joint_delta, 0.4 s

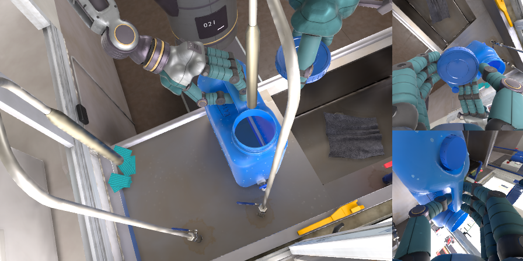R joints 27 19 20 116 37 33 -123, 684 -110 383, 35 66 -67, 1 71 70, 21, tips 0 -28 232, 37 20 235, 0 21 234, -37 22 235. L joints -3 37 28 70 146 -87 -10, 741 67 511, 1 -1 -100, 74 -67 1, 123, tips 0 78 232, 37 -61 235, 0 -73 235, -37 -67 235. Torso joints 174. Camera 1098 -250 1128, -42 -1 -91, 35 92 -17

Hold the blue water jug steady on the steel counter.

R500500500500500500500501t500500500i500492500m500501501r500500500 L500500500500500500500485t500477499i500512499m500513500r500512499
